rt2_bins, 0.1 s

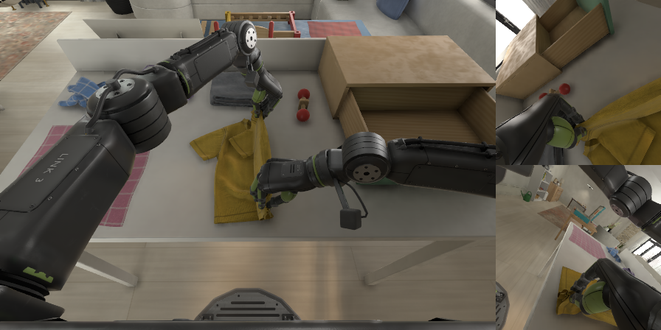R 327 -38 917, 1 24 -97, 16 96 24, 1, tips 15 36 125, 21 51 126, 8 52 126, -13 48 122, -28 49 109. L 612 -38 916, 0 23 -97, -18 96 23, 0, tips 16 -39 124, 22 -53 126, 2 -48 124, -12 -47 122, -28 -49 109. Base. Head 0 54. Camera 97 -1 1375, 59 0 -81, 0 -100 0

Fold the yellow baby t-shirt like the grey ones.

0 128 122 123 132 128 128 255 128 128 128 128 128 128 128 128 128 128 128 128 128 128 128 128 124 124 131 127 128 255 128 128 128 128 128 128 128 128 128 128 128 128 128 128 128 128 128 128 128 128
